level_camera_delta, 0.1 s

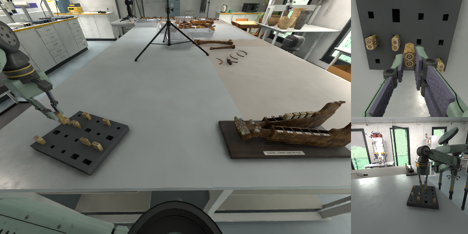R -449 316 362, -1 100 0, -33 0 -94, 16. Base. Head -1 43. Camera 452, 0 68 73, 100 0 0

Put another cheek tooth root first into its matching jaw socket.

R560488501500496499494
